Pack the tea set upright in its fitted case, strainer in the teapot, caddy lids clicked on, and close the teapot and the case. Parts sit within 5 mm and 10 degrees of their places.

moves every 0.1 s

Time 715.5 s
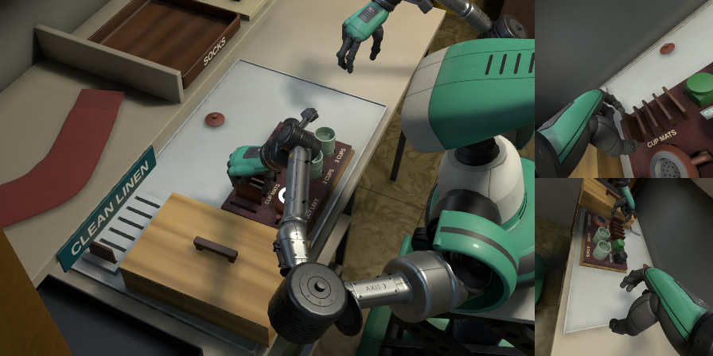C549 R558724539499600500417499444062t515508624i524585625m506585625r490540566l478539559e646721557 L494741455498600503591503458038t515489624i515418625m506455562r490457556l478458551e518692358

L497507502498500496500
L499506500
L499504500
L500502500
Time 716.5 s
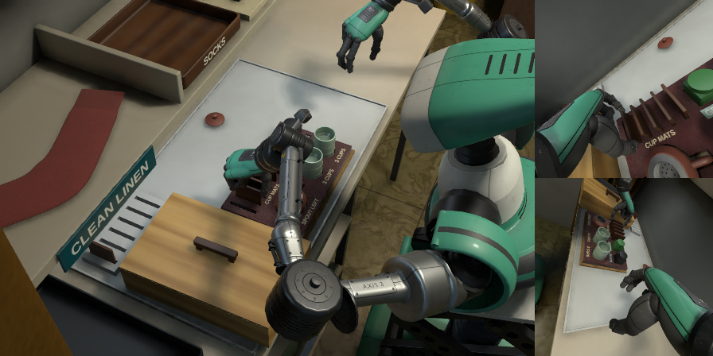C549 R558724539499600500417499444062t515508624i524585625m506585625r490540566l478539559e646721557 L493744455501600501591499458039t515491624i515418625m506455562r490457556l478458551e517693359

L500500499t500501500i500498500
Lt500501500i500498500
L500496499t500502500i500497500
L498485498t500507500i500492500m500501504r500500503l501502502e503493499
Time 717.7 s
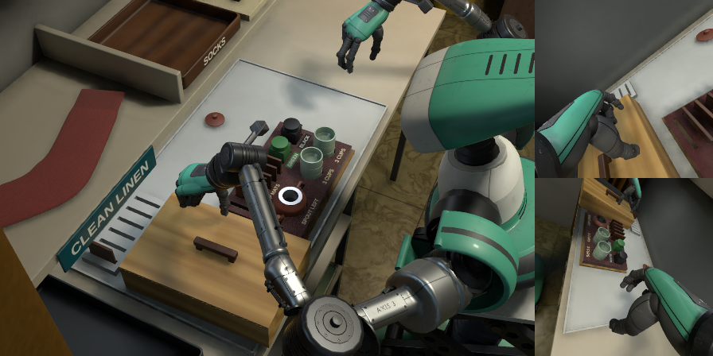C549 R558724539499600500417499444062t515508624i524585625m506585625r490540566l478539559e646721557 L470733435501600501591499458050t515498624i515409625m506456574r490459565l478460558e524696346

L448500482e495504506
L449500485500500501500e493502511
L448500486e491501515
L448500487
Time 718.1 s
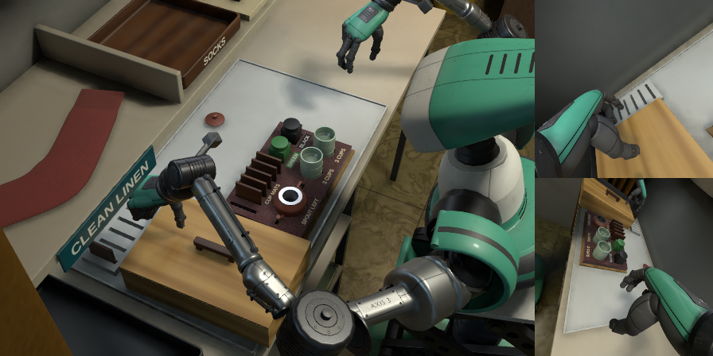C549 R558724539499600500417499444062t515508624i524585625m506585625r490540566l478539559e647721557 L449733427501600501591499458050t515498624i515409625m506456574r490459566l479460559e521697350

L448500487500500502500
L449501487
L452503487
L462509490
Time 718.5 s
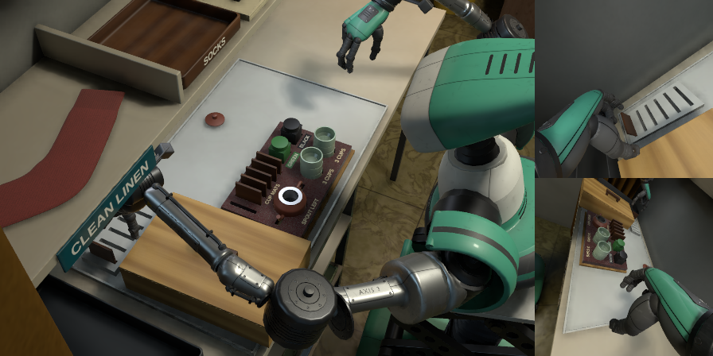C549 R558724539499600500417499444062t515508624i524585625m506585625r490540566l478539559e647721557 L428734421500600501591500457050t515498624i515409625m506456574r490459566l479460559e516699360

L474515494
L487512497
L495505499
hold
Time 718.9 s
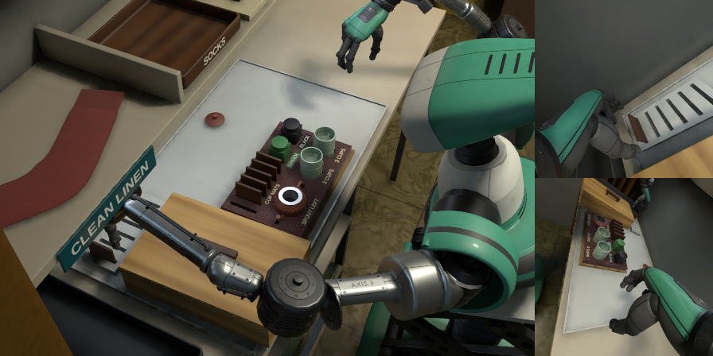C549 R558724539499600500417499444062t515508624i524585625m506585625r490540566l478539559e646721557 L420738418500600501591501458050t515498624i515409625m506456574r490459566l479460559e513701365

L501499501
L501501501
L500508500
L500515500
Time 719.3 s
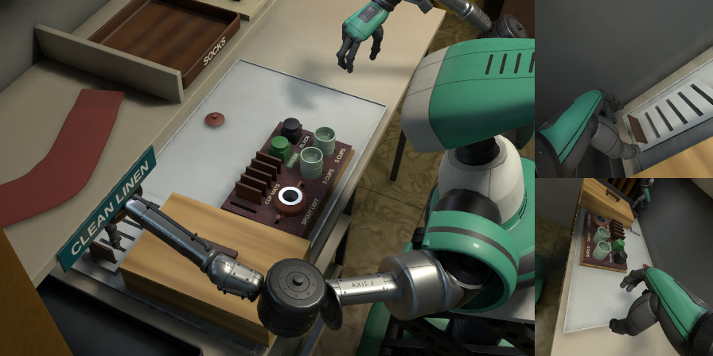C549 R558724539499600500417499444062t515508624i524585625m506585625r490540566l478539559e646721557 L420739419499600501591501458050t515498624i515409625m506456574r490459566l479460559e513702365

L500519500e500505497
L500517500500501501500e501503496
L500511499
hold
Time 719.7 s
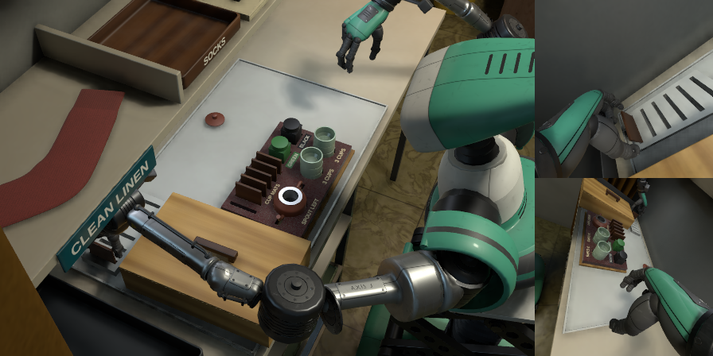C549 R558724539499600500417499444062t515508624i524585625m506585625r490540566l478539559e647721557 L420746419499600501590502457050t515498624i515409625m506456574r490459566l479460559e513703363

hold
hold
Lt500498500i500503500
Lt500495500i500505500
Li500505500
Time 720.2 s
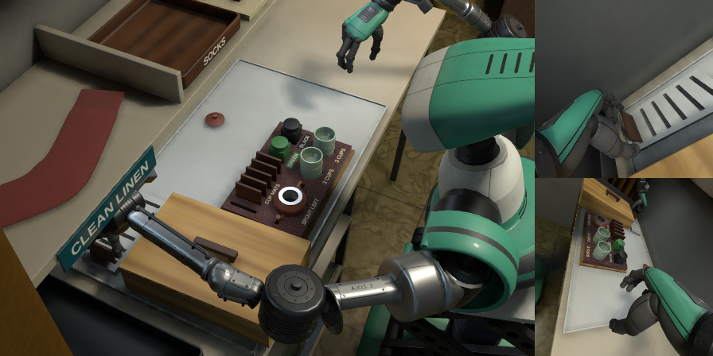C549 R558724539499600500417499444062t515508624i524585625m506585625r490540566l478539559e647721557 L420746419499600501590502457048t515497624i515411625m506456574r490459566l479460559e513704363

Lt500496500i500505500
Lt500496500i500505500
Lt500496500i500505500
Lt500496500i500505500
Li500505500r500500499
Lt501488499i501513499m500500497r500500497l500500498
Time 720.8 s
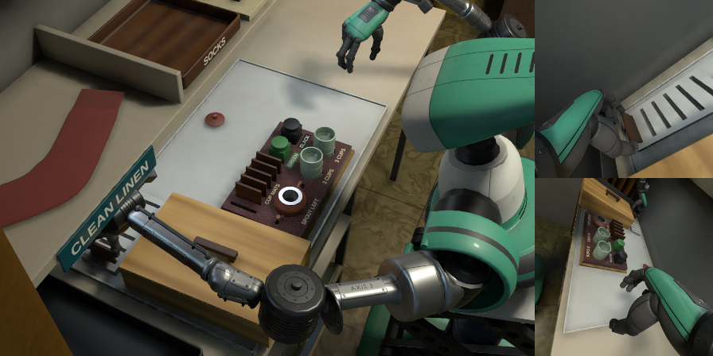C549 R558724539499600500417499444062t515508624i524585625m506585625r490540566l478539559e647721557 L420746419499600501590502457039t515491624i515417625m506456574r490459566l479460559e513704363

Lt502479498i502521497
L501497500t501478498i502522497m500500497r500500497l501500497
L501485501t501477497i502523496m500500497r500500497
L502473503m500500497l501499498
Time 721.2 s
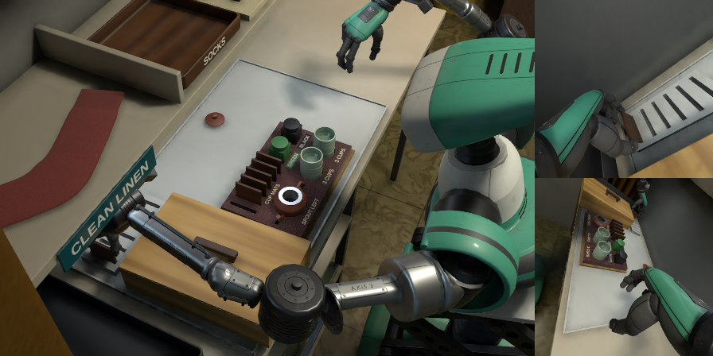C549 R558724539499600500417499444062t515508624i524585625m506585625r490540566l478539559e647721557 L420744419499600501590502457037t515490625i515419625m506456570r490459562l479460556e514703363

L510471516m500500497r500500497l500499498
L519477531500500501500m500500497l500500498
L525486542m500500497r500499497l500500498e501488507
L527493546500500501500e500490510
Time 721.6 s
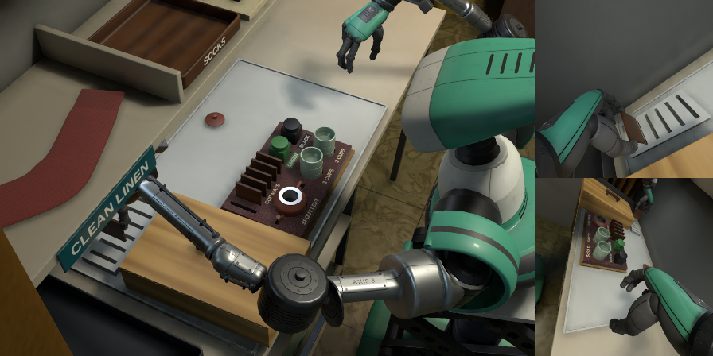C549 R558724539499600500417499444062t515508624i524585625m506585625r490540566l478539559e647721557 L426735430498600501590503457037t515490624i515419625m506456566r490459559l479460553e514698366

L528497547501500501500m500500497r500499497l500499498e499492512
L528497547e500492514
L530498546501500502500e499493515
L533498544m500499499r500499499l500499499e500493514
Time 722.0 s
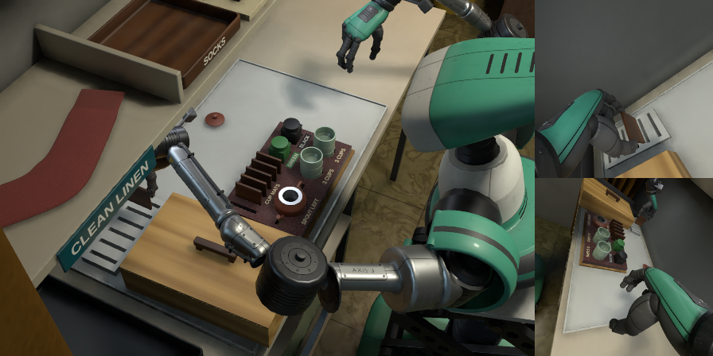C549 R558724539499600500417499444062t515508624i524585625m506585625r490540566l478539559e647721557 L437733449496600502590505457037t515490624i515419625m506456564r490458557l478459551e513695372

L540499531501500501500e502492502
L547496516501500501500
L553497500501500501500
L554498490501500501500
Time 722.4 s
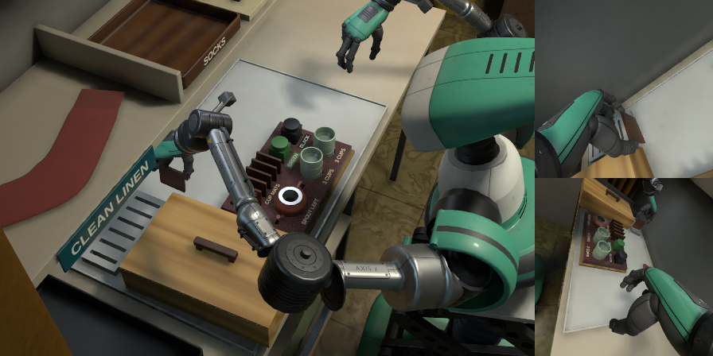C549 R558724539499600500417499444062t515508624i524585625m506585625r490540566l478539559e647721557 L456733458494600503590507457038t515490624i515419625m506455563r490458556l478458551e515692368

L553498485501500501500e511495468
L553498484501501501500e512495470
L554500484e512496473
L552500484500500500500
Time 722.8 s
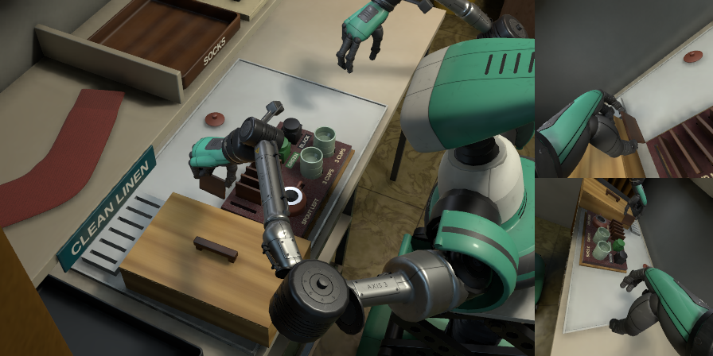C549 R558724539499600500417499444062t515508624i524585625m506585625r490540566l478539559e647721557 L478732453491599505590510457038t515490624i515419625m506455563r490458556l478458551e520690356

L543507487500500500500
L530511491
L516510495
L505505498500500499500
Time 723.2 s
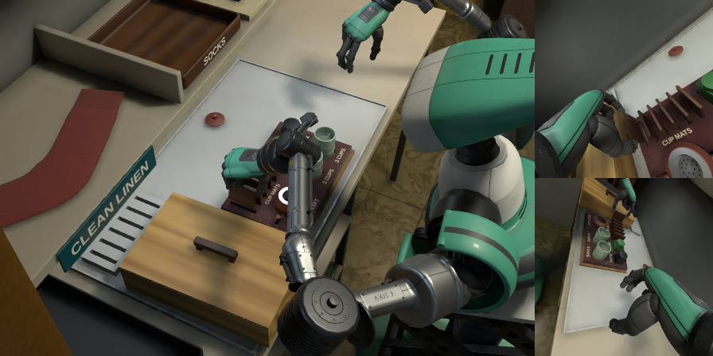C549 R558724539499600500417499444062t515508624i524585625m506585625r490540566l478539559e647721557 L492736449491599506590511457038t515490624i515419625m506455563r490458556l478458551e522691351

hold
hold
L500501500
L499503500
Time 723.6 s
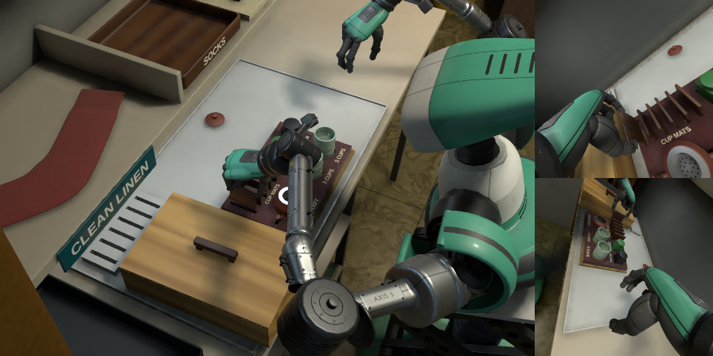C549 R558724539499600500417499444062t515508624i524585625m506585625r490540566l478539559e646721557 L492736449491599506590511457038t515490624i515419625m506455563r490458556l478458551e522692351

L499504500
L500503500
hold
hold
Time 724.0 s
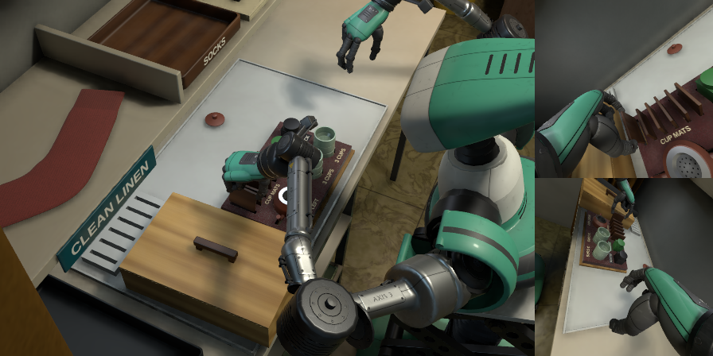C549 R558724539499600500417499444062t515508624i524585625m506585625r490540566l478539559e646721557 L492738449491599506590511457038t515490624i515419625m506455563r490458556l478458551e522692351

L500500500
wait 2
L500502500
L501504500
L502504499
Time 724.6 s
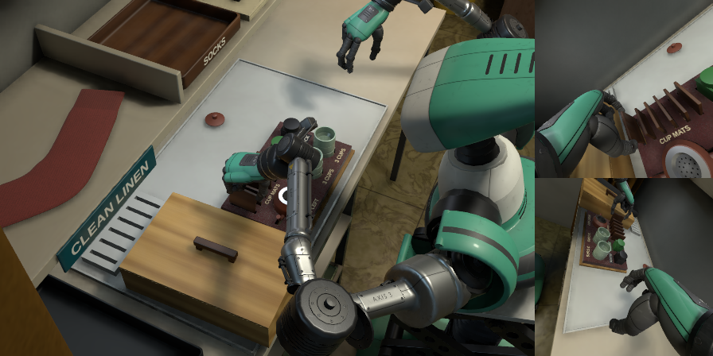C549 R558724539499600500417499444062t515508624i524585625m506585625r490540566l478539559e647721557 L492739449491599506590510457038t515490624i515419625m506455563r490458556l478458551e522692351

L502503499
L500504500498501496500
L497506502496501493500
L495507503496500493500e497495509
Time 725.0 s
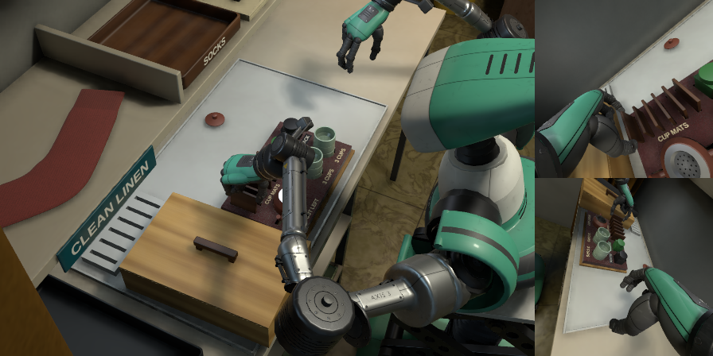C549 R558724539499600500417499444062t515508624i524585625m506585625r490540566l478539559e647721557 L491741450497600503590503456037t515490624i515419625m506455563r490458556l478458551e521693352

L497508502e498497506
L498506500499500498500
L500504499
L500501500
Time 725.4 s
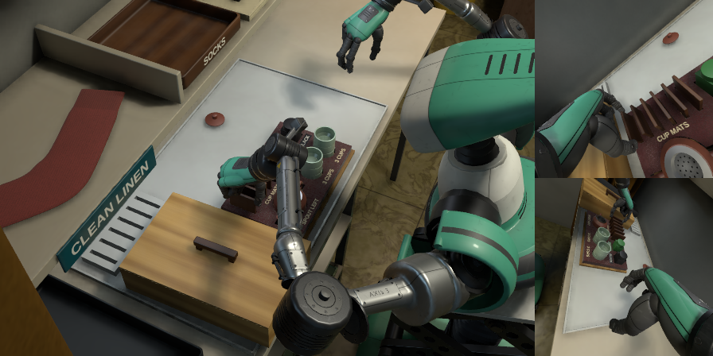C549 R558724539499600500417499444062t515508624i524585625m506585625r490540566l478539559e646721557 L491744450501600501590500456037t515490624i515419625m506455563r490458556l478458551e520692353

hold
L500500500
hold
Lt500483498i502518498
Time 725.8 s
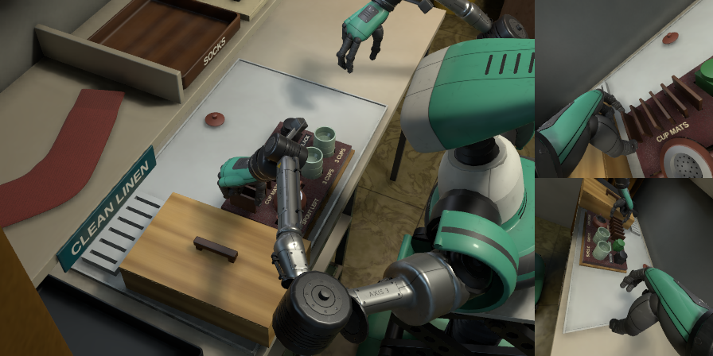C549 R558724539499600500417499444062t515508624i524585625m506585625r490540566l478539559e646721557 L491744450500600501590500456037t515490624i515419625m506455563r490458556l478458551e520692354

Lt500494500i501506500
Lt500501500i500499500
Lt500501500
Lt500501500i499498500
Lt500502500i500498500
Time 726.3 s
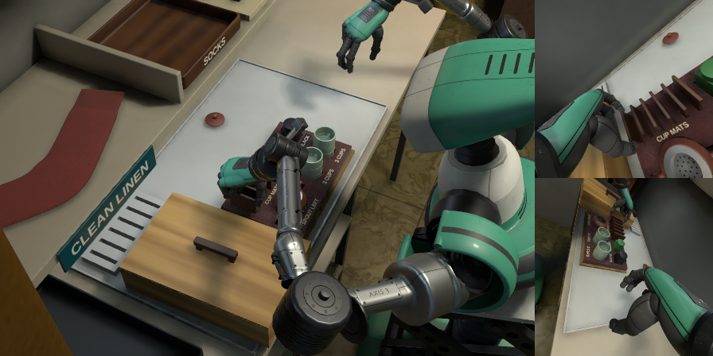C549 R558724539499600500417499444062t515508624i524585625m506585625r490540566l478539559e646721557 L491744450500600501590500456041t515492624i515416625m506455563r490458556l478458551e520692354

Lt500505500i500494500m500500502r500501501l500501501
Lt500505500m500501506r500503503
Lt500502500m500500506r500502506l500501504
Lm500500506l501503505
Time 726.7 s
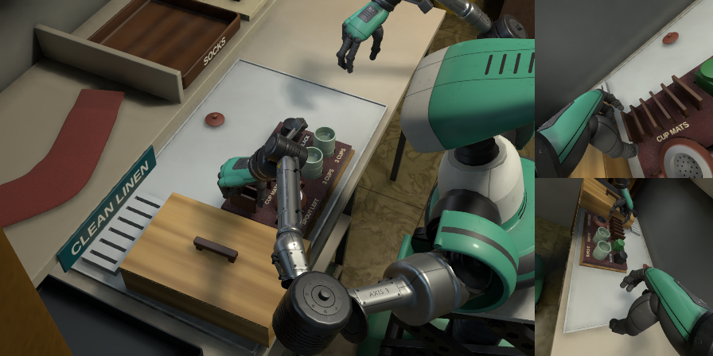C549 R558724539499600500417499444062t515508624i524585625m506585625r490540566l478539559e646721557 L491744450500600501590500456048t515497624i515411625m506456568r490460559l478459553e520692354

L500497500m500500505l501502506
L500487498500501500500m500501504r500500502
L500476495500503500500r500500502l500499503
L500475485500509500500m500500502r500500502l500500502
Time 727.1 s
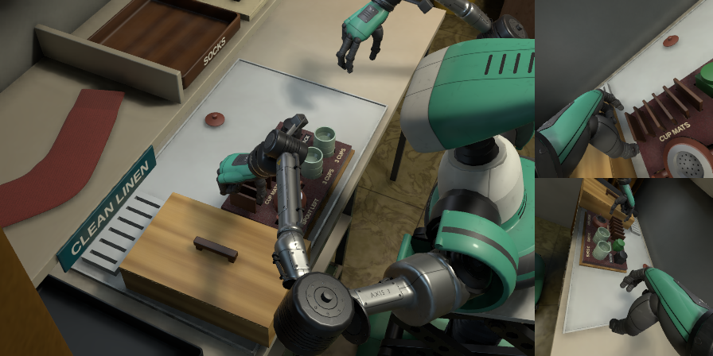C549 R558724539499600500417499444062t515508624i524585625m506585625r490540566l478539559e646721557 L491739449500600501589500454047t515496624i515411625m506457573r490460563l478461558e521692352

L501481475500514500500m500500501r500500502
L500487470500517500500r500500502
L500490469500518500500
L500492470500518500500
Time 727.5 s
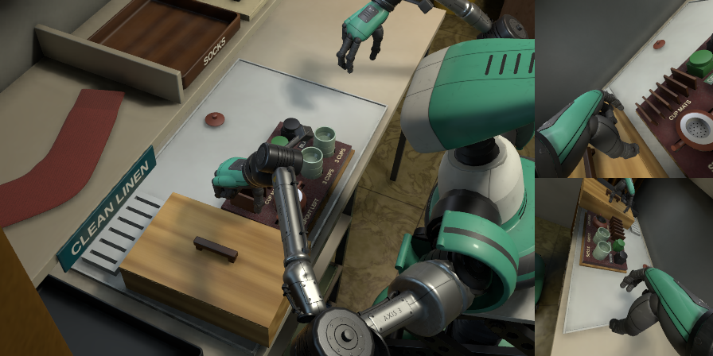C549 R558724539499600500417499444062t515508624i524585625m506585625r490540566l478539559e646721557 L491733438500600501577501436047t515496624i515411625m506456574r490460566l478461560e528696340

L500493470500518499500
L500492470500518499500
L500492470500518500500
L500493470500518500500
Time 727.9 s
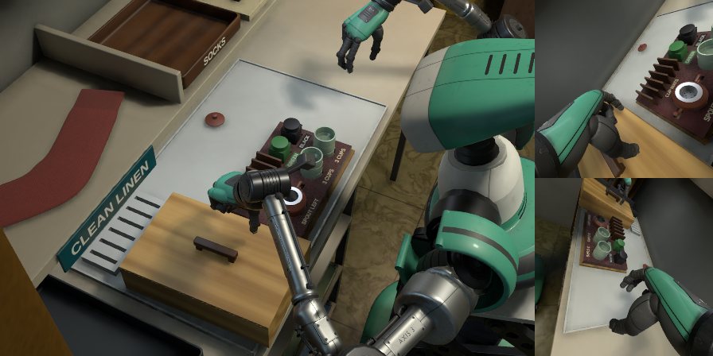C549 R558724539499600500417499444062t515508624i524585625m506585625r490540566l478539559e646722557 L491730426500600501558501419047t515496624i515411625m506456574r490460566l478461560e536702330

L500493470500518500500
L500492470500518499500
L500492470499518500500
L500493470499518500500
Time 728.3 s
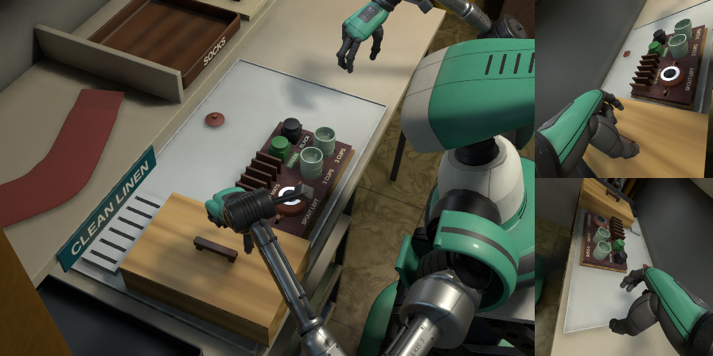C549 R558724539499600500417499444062t515508624i524585625m506585625r490540566l478539559e646721557 L492727413500600501536501407047t515496624i515411625m506456574r490460566l478461560e542706325

L500494471500518500500
L500496471500518499500
L500497473500516499500
L500498483500510500500
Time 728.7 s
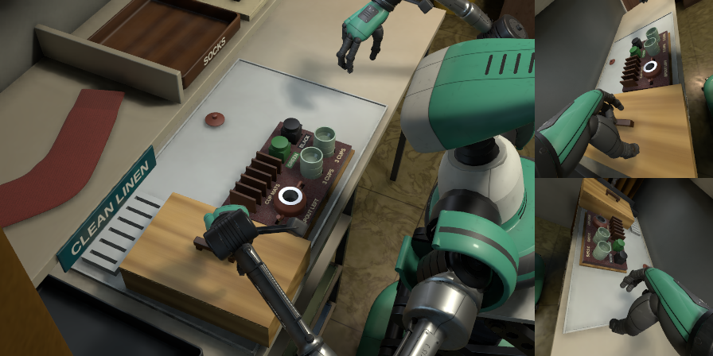C549 R558724539499600500417499444062t515508624i524585625m506585625r490540566l478539559e646721557 L492725402501600501512501401047t515496624i515411625m506456574r490460566l478461560e545708323

hold
L500499500499501500500
hold
hold
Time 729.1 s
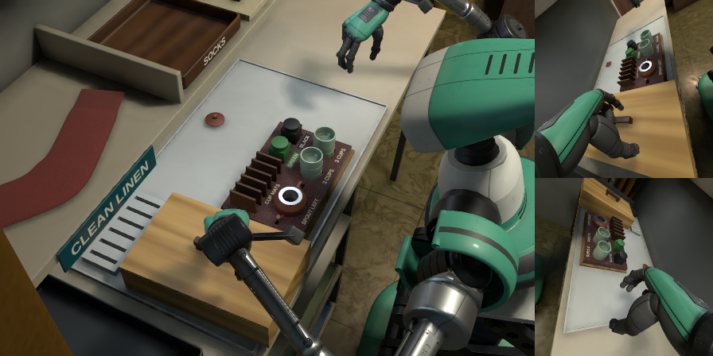C549 R558724539499600500417499444062t515508624i524585625m506585625r490540566l478539559e646721557 L492725400501600501508501400047t515496624i515411625m506456574r490460566l478461560e545708323

B500500501
B500502510
L500500500 B499504527
B499507545
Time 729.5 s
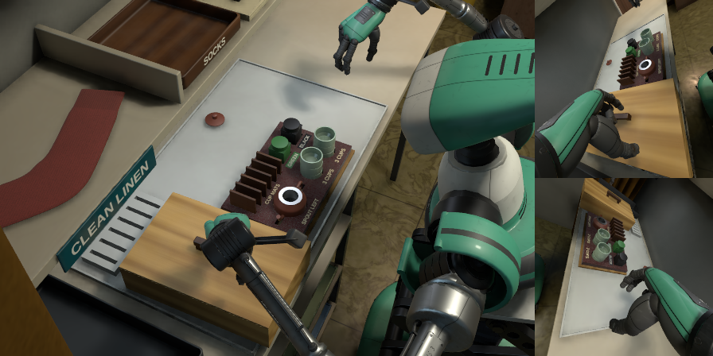C549 R554724536499600500419499442062t515508624i524585625m506585625r490540566l478539559e642722557 L493724396500600500511500401047t515496624i515411625m506456574r490460566l478461560e548708319

B499510558
B499511563
B498511562
B498509554
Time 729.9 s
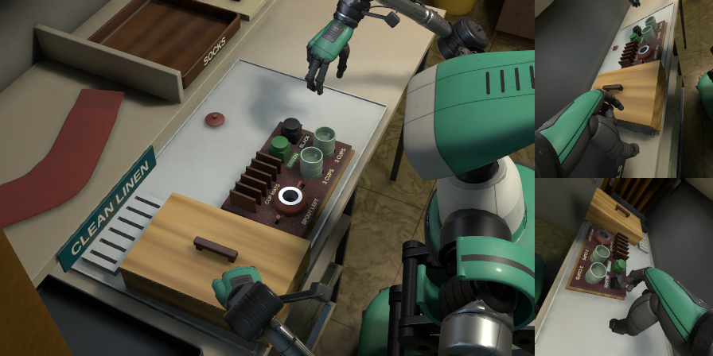C549 R536724517499600500430499429062t515508624i524585625m506585625r490540566l478539559e619721554 L499725368501600501528501404047t515496624i515411625m506456574r490460566l478461560e567708303

B499506540
B500503522
hold
hold
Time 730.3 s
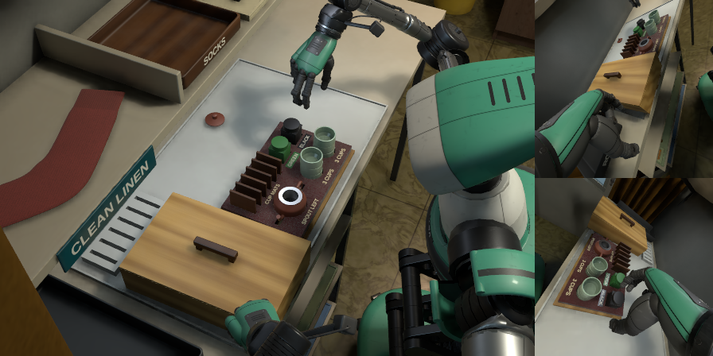C549 R529724508499600500436499423062t515508624i524585625m506585625r490540566l478539559e609721551 L504725357500600501536501407047t515496624i515411625m506456574r490460566l478461560e576708297

hold
hold
hold
hold
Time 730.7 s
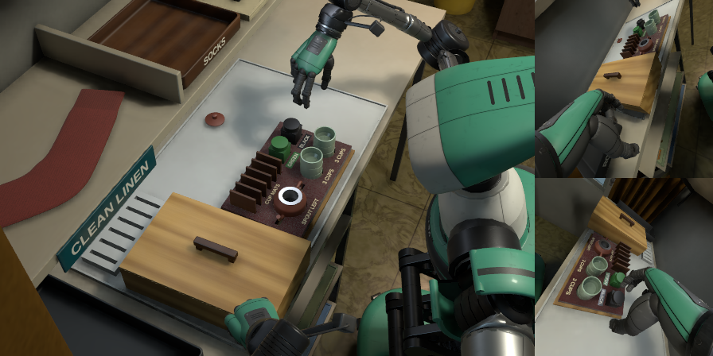C549 R529724509499600500436499423062t515508624i524585625m506585625r490540566l478539559e609721551 L504725357500600501535501407047t515496624i515411625m506457574r490460566l478461560e576708298

hold
R488502504500502500500t500504500i500496500m500496500
R475505507500504500500t500510500i500490500m500491500
R463509511500505500500t500512500i500488500m500488500
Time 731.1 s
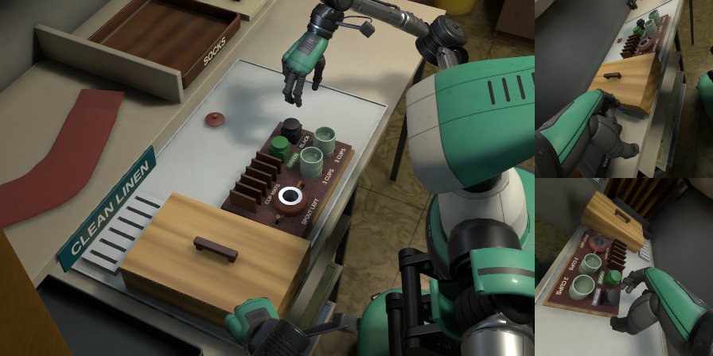C549 R522725510499600500433499426049t515515624i524578625m506579625r490540566l478539559e607718552 L504725357500600501535501407047t515496624i515411625m506456574r490460566l478461560e576708298

R457512513500506501500t500511500i500489500m500488500
R453514514500507501500t500503500i500495500m500495500
R452514514500507501500t500503500i500497500m500496500
R452514514501507501500t500499500i500499500m500499500
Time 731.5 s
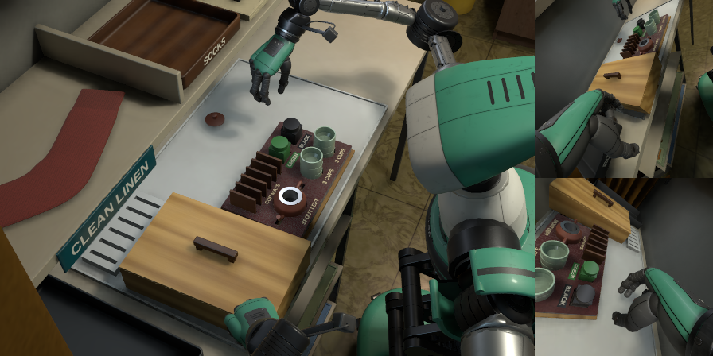C549 R503731515499600499427499432034t515521625i524570625m506570625r490540566l478539559e599707551 L504725357500600501535501407047t515496624i515411625m506457574r490460566l478461560e576708298

R452515514501507501500t500505499i499497499m500497499r500500499l501500499
R452515514501507501500t500502500i499500500m500499500r499500500l501500500
R452515514500507501500t500503500i500499500m500499500r499500500e464482489
R453515513500507501500t500506499i500497500m500497500r500500498l500500499
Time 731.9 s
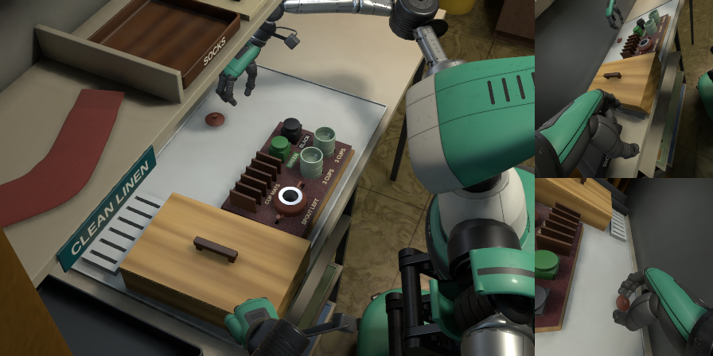C549 R483737521499600500421499439029t515524624i523569625m506569625r489540566l479539559e586696547 L504725357500600501535501406047t515496624i515411625m506456574r490460566l478461560e576708298

R456516512500506501500t499500500i500501500m500501500r501500500l500500501
R466519509501505501500t500498500
R478522506r500500501
R489515503
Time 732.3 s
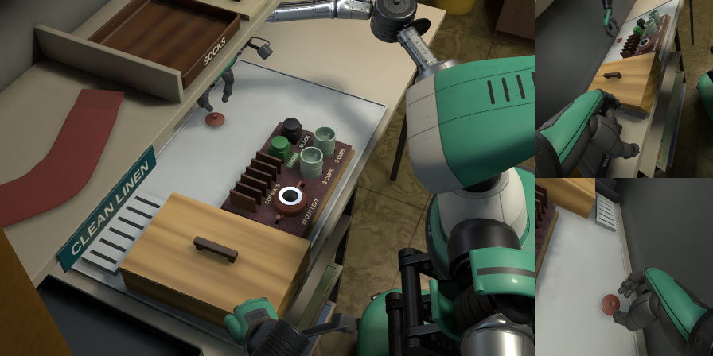C549 R470746524499600500417500444031t515524624i523570625m506570625r490540566l479539560e573694542 L504725357500600501535501407047t515496624i515411625m506456574r490460566l478461560e576708298

R496505502500501501500
hold
R501500500
R501501500t500502500i500498500m500498500
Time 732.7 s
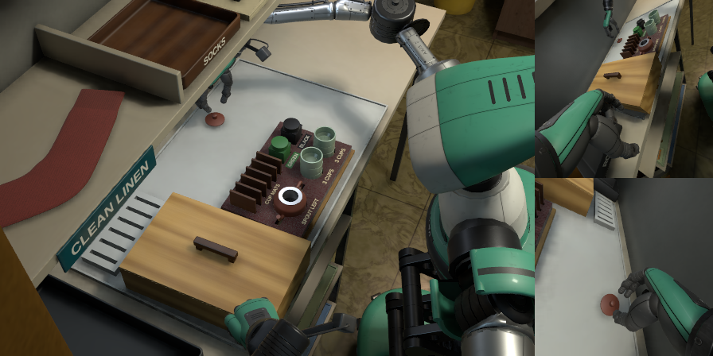C549 R470746524499600500417499444031t515524624i523570625m506570625r490540566l479539560e573695542 L504725357500600501535501407047t515496624i515411625m506457574r490460566l478461560e576708298

R500508499500500501500i501500500m500499500l500500499
R500514498499499502500t500507499i500498500m500497499r500500499l500500498
R500518498t500503500i500497500m500497500r500500501l500499500
R500516500t500503500i500498500m500498500r500500499l501500500
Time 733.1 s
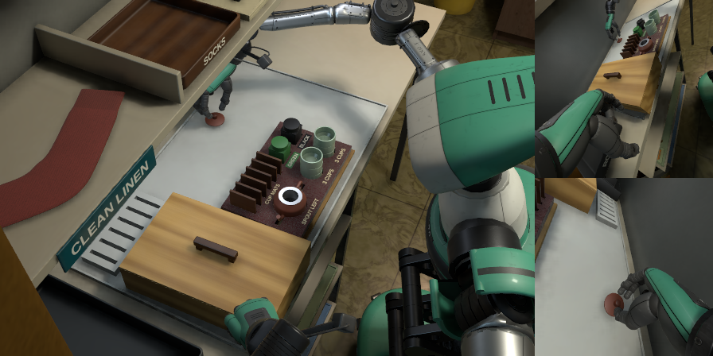C549 R470752523497600499418497443023t515529624i524567625m506567625r490540566l478539559e573696542 L504725357500600501535501407047t515496624i515411625m506456574r490460566l478461560e576708298

R500510500t500499501r500500501
Rt500501500i500499500m500499500
Rt500499500m500500501
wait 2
R500500500
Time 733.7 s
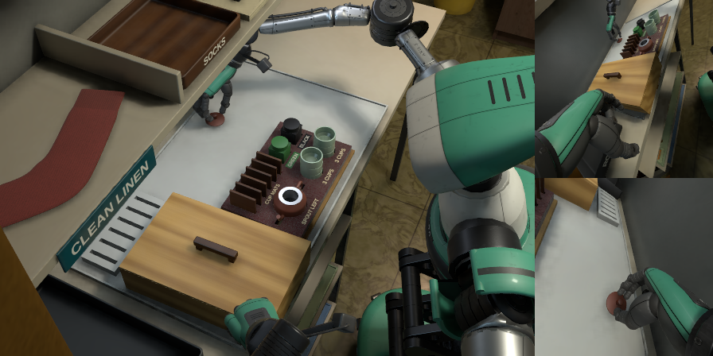C549 R470753523497600499418497443023t515528624i524566625m506566626r490540566l479539559e573697542 L504725357500600501535501407047t515496624i515411625m506456574r490460566l478461560e576708298

R500501500
R499502500500501500500
R499502500
hold
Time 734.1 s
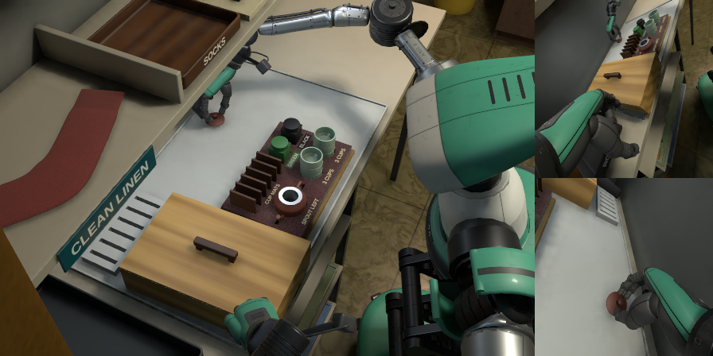C549 R469754523497600499417497444023t515528624i524566625m506566626r490540566l479539559e572697542 L504725357500600501535501407047t515496624i515411625m506457574r490460566l478461560e576708298

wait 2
Rt500504500i500496500m500494499
hold
Rt500504500i500496500m500494499
Rt500504500i500496500m500495500
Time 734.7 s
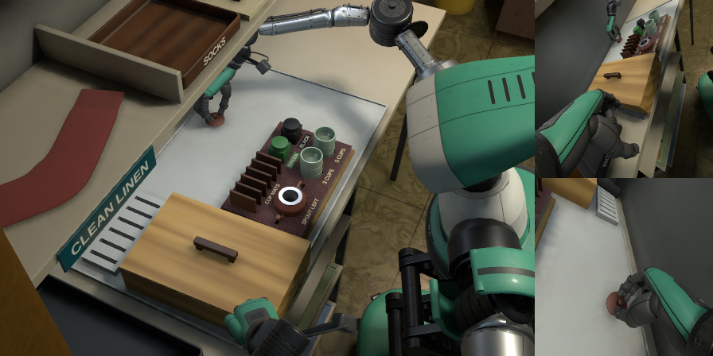C549 R469754523497600499417497444015t515531624i524562625m506560625r490540566l479539559e572697542 L504725357500600501535501407047t515496624i515411625m506456574r490460566l478461560e576708298

Ri500496500
Rt500504500i500496500m500496500
Rt500504500i500495500m500495500
Rt500499500i500495500m501500500
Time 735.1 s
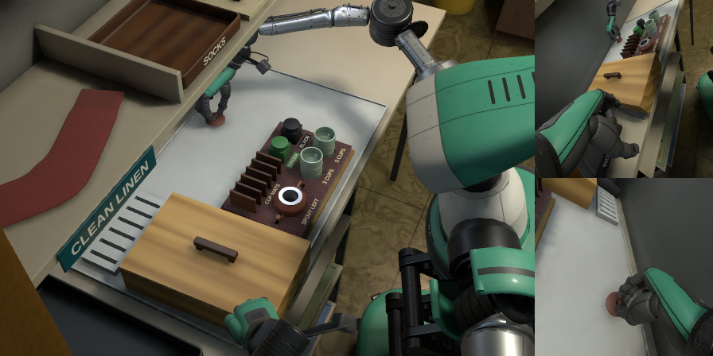C549 R469754523497600499417497444008t515534625i524558626m506556626r490540566l479539559e572697542 L504725357500600501535501407047t515496624i515411625m506456574r490460566l478461560e576708298

Rt500502499i500499499m500499499
Rt500508498i499499499m500497498r500500498l500500499
Rt501511497i499499499m499496498r500500497l500500497
Rt501509498i499497499r500500497
